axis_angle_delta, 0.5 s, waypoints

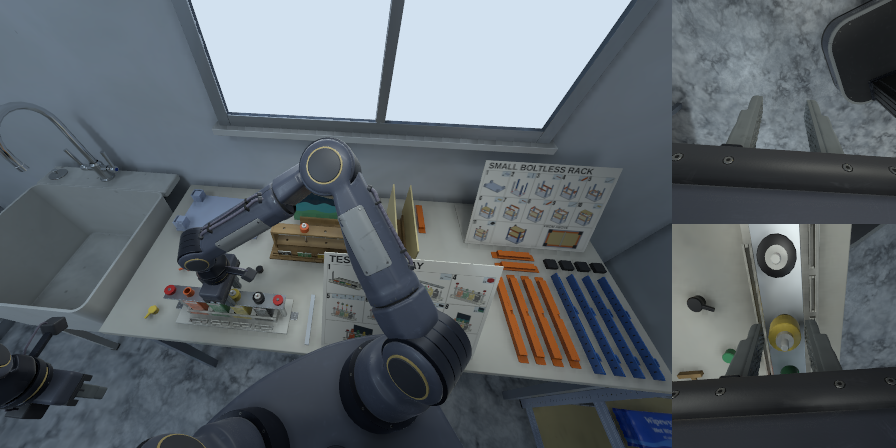R 407 102 136, 0 0 -100, -86 51 0, 40. L 298 401 183, 0 0 -100, -50 -86 0, 40. Base. Head -25 52. Camera 41 -30 798, 56 -26 -79, -42 -91 0

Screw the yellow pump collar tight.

right position: 0.0 0.0 0.0; rotation: 0.91 -0.37 0.16 0.4; gripper: 2.2
base: 0.0 0.0 0.0
head: 0.1 0.0
